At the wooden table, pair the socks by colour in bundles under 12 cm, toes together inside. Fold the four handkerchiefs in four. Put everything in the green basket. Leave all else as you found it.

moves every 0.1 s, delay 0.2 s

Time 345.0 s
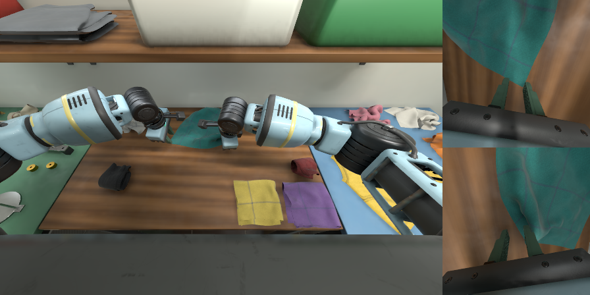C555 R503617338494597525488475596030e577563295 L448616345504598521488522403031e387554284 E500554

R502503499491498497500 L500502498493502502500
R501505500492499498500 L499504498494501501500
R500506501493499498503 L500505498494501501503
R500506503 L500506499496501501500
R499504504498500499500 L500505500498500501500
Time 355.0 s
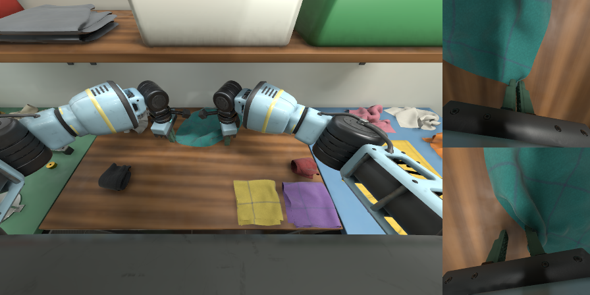C555 R503620346499600501483499599033e563561297 L448621346500600503484503401004e395556289 E500554

R500500500493500499500
R500501500
R500502500
hold
hold
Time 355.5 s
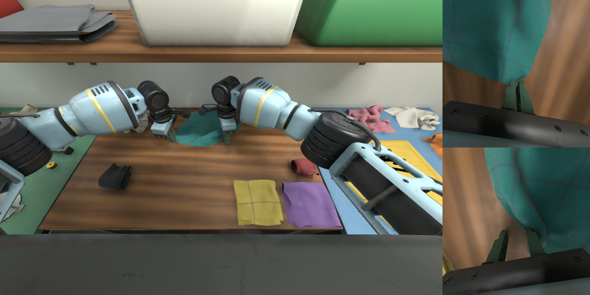C555 R503620345501599490483510598033e557560298 L448621346500600503484503401004e395556289 E500554

hold
R500502499
R499502496
R499502492
R499502488
R498502485
R497502484
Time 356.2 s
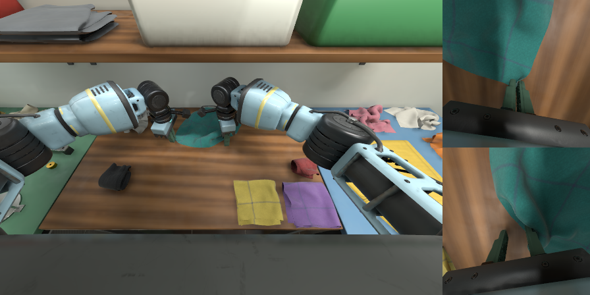C555 R503620342501600490483510598034e560561297 L448621346500600503484503401004e395556289 E500554

R498502484
R498502484
R498502484
R497502484
R497502485
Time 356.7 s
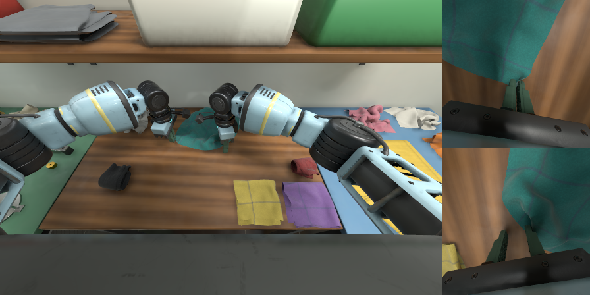C555 R501620334501600490483510598034e564564297 L448621346500600503484503401004e395556289 E500554

R498502484
R498502484
R498502484
R498502484
R498502484
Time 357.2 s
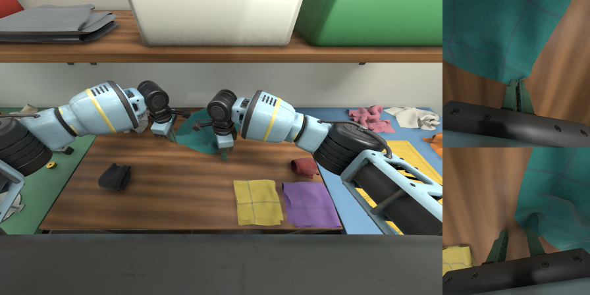C555 R500620326501600490483510598034e567566296 L448621346500600503484503401004e395556289 E500554

R498502484
R498502484
R498502486
R498502490
R499501494
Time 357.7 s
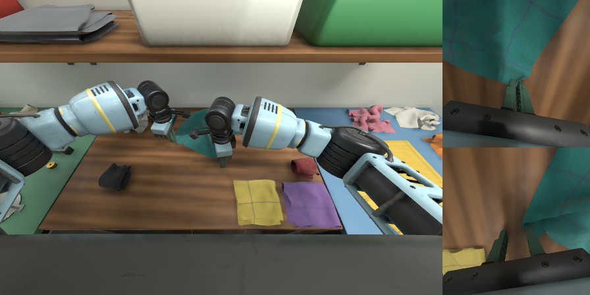C555 R499620318501600490483510598034e569568295 L448621346500600503484503401004e395556289 E500554

R500502497
hold
hold
R500496499
R500491500
R501490503501503500500
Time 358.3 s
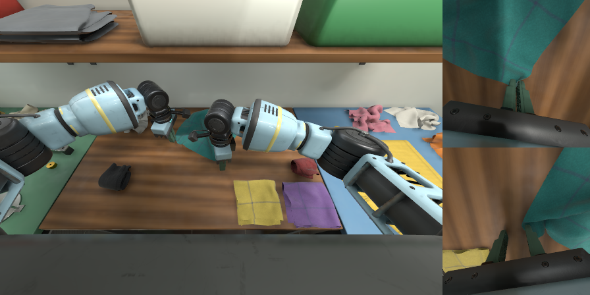C555 R498619316502599490483510598033e570568295 L448621346500600503484503401004e395556289 E500554

R503493505503506500500
R505496510506510501500
R507498512508513501500
R505499508505509500500
hold
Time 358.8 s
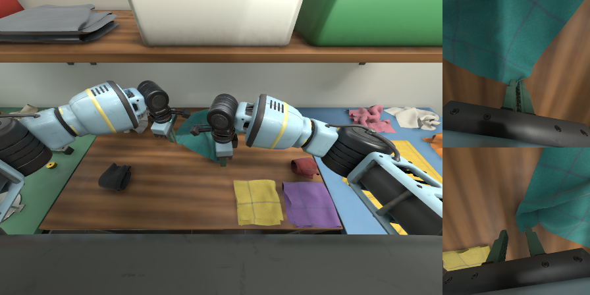C555 R501616320500600498497502600033e573567295 L448621346500600503484503401004e395556289 E500554

hold
hold
R495502503502495500500
R491503505504491500500
R491505504503492500500
